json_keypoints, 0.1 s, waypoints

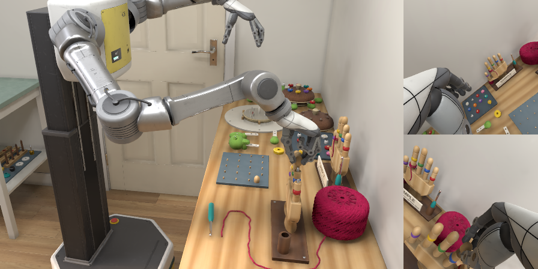R 774 -368 240, 3 0 -100, 97 24 3, 10, tips 16 36 134, 26 64 136, 7 62 135, -11 47 60. L 556 85 440, 0 0 -100, -100 0 0, 104, tips 9 10 133, 25 -112 135, 6 -113 135, -11 -113 131. Base. Camera 720 -1289 731, -20 88 -43, 98 22 0
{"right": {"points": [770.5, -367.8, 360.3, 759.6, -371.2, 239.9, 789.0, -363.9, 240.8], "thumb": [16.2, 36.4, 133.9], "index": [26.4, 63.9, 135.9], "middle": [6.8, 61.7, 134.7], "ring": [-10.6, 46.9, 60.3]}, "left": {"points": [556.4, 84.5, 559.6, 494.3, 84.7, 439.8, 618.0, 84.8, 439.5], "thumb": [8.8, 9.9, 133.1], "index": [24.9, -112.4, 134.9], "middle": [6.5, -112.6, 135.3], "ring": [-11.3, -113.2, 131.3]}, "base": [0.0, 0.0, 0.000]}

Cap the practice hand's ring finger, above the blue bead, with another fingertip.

{"right": {"points": [770.8, -369.8, 356.3, 764.8, -371.8, 236.0, 784.2, -367.0, 236.7], "thumb": [16.3, 47.9, 130.9], "index": [24.2, 55.0, 132.9], "middle": [7.1, 59.3, 134.2], "ring": [-10.6, 47.0, 60.3]}, "left": {"points": [556.2, 85.0, 559.6, 494.2, 85.1, 439.7, 617.9, 85.2, 439.5]}, "base": [-0.3, 0.2, 0.000]}
